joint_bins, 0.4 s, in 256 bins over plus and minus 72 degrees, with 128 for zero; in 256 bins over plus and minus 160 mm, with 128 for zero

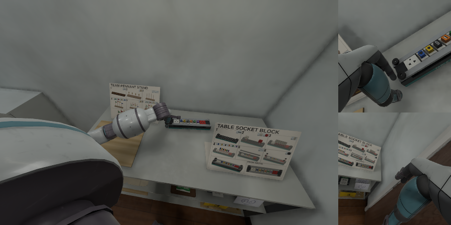R joints -56 51 130 138 117 -101 15, 150 -497 589, 0 0 -100, 100 0 0, 119, tips 21 -14 152, 30 130 154, 6 130 154. L joints 19 49 -21 119 17 -85 63, 575 372 75, -3 -1 -100, -87 -50 3, 16, tips 21 -33 153, 23 -83 155, 8 -54 92. Torso joints 547. Base. Head 34 44. Camera 124 48 730, 59 40 -70, 56 -83 0

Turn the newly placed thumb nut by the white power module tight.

128 128 128 128 128 128 128 255 128 128 128 128 128 128 128 128 128 134 122 124 125 125 124 127 35 128 128 128 128 128 128 128 128 128 128 128 128 128 128 128
